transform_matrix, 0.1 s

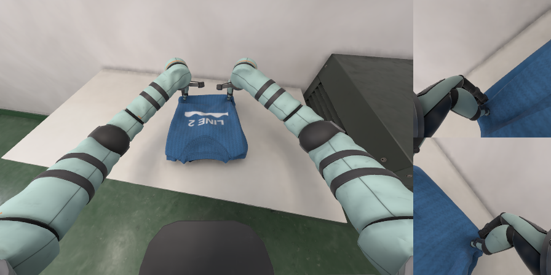R 694 -110 93, 3 0 -100, 100 0 3, 0, tips 19 31 105, 18 44 106, 4 40 104. L 697 97 93, 3 0 -100, -98 -17 -3, 0, tips 7 -29 104, 18 -38 104, 2 -44 108. Base. Head 0 45. Camera 164 0 515, 57 0 -82, 0 -100 0
right matrix: 0.002 0.999 0.032 0.694 1.000 -0.002 -0.001 -0.110 -0.001 0.032 -0.999 0.093; gripper: 0.000; thumb: 0.019 0.031 0.105; index: 0.018 0.044 0.106; middle: 0.004 0.040 0.104
left matrix: 0.170 -0.985 0.032 0.697 -0.985 -0.170 0.001 0.097 0.004 -0.032 -0.999 0.093; gripper: 0.000; thumb: 0.007 -0.029 0.104; index: 0.018 -0.038 0.104; middle: 0.002 -0.044 0.108
base: 0.000 0.000 0.000
head: -0.002 0.784

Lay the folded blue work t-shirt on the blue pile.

right matrix: 0.001 1.000 0.022 0.707 1.000 -0.001 -0.001 -0.110 -0.001 0.022 -1.000 0.092; thumb: 0.020 0.073 0.076; index: 0.015 0.015 0.088; middle: 0.004 0.028 0.097
left matrix: 0.170 -0.985 0.023 0.709 -0.985 -0.170 0.001 0.097 0.003 -0.023 -1.000 0.092; thumb: 0.019 -0.072 0.077; index: 0.013 -0.012 0.085; middle: 0.006 -0.022 0.094
head: -0.002 0.782
